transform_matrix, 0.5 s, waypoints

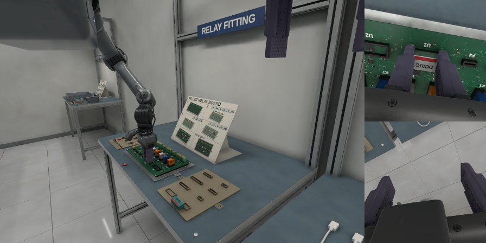R 329 -359 461, 0 0 -100, 0 -100 0, 94. L 225 304 36, 0 0 -100, -26 96 0, 31. Base. Camera 115 -525 443, 31 91 -28, 94 -34 -4
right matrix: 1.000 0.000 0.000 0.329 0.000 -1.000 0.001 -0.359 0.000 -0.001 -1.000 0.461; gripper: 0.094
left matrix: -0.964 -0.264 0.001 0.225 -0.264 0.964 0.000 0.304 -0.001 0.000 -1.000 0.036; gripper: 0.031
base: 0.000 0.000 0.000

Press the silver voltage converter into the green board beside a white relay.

right matrix: 1.000 0.000 0.000 0.329 0.000 -1.000 0.000 -0.360 0.000 0.000 -1.000 0.462
left matrix: -0.962 -0.273 0.001 0.225 -0.273 0.962 0.000 0.304 -0.001 0.000 -1.000 0.037; gripper: 0.046
